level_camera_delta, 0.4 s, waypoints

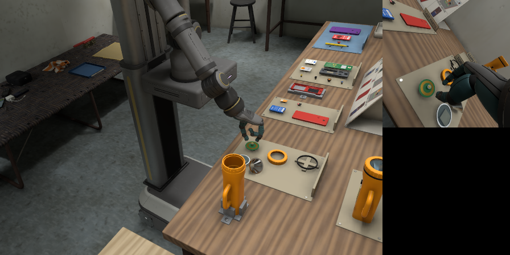R 137 622 776, 0 100 0, 96 0 -28, 10, tips 13 23 104, 13 56 105, 5 36 62. Camera 1460, -5 59 81, 100 8 0

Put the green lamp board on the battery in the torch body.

R502510506500501500501t500499500i500501500m500500500
